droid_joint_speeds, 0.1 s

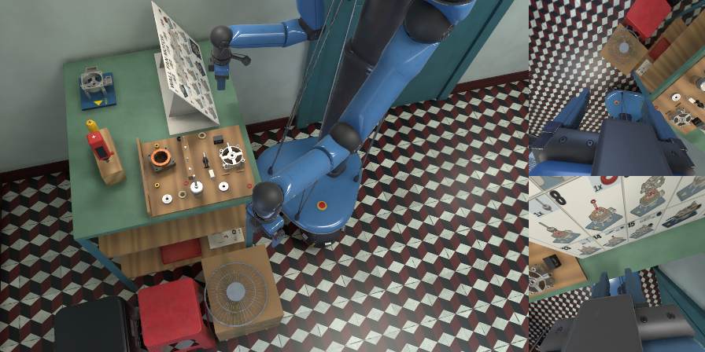R joints 24 -20 122 -1 -99 11, 303 -319 129, 5 -4 -100, -59 -81 0, 30. L joints 2 28 81 0 -109 -2, 595 232 218, 0 0 -100, 0 -100 0, 94. Torso joints 831. Base. Camera 909 509 1356, -34 -31 -89, -74 67 4

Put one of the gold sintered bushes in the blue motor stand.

[-0.01, -0.01, 0.01, 0.00, 0.00, 0.01, 0.68, 0.01, 0.00, 0.00, 0.00, 0.00, -0.01, 0.00, 0.000, -0.046, -0.088, 0.64]
